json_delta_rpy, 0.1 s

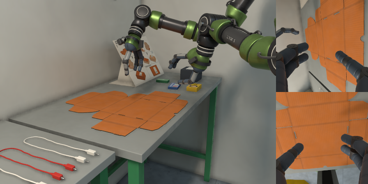R 600 8 172, 7 -2 -100, 0 -100 2, 73, tips 0 -45 146, 12 44 147, -12 44 147. L 387 22 178, 78 -25 -57, -54 17 -82, 52, tips 0 35 145, 12 -34 146, -12 -34 146. Base. Camera 39 954 387, 47 -84 -28, -87 -49 -1

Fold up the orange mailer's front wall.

{"right": {"grip": 0.57}}
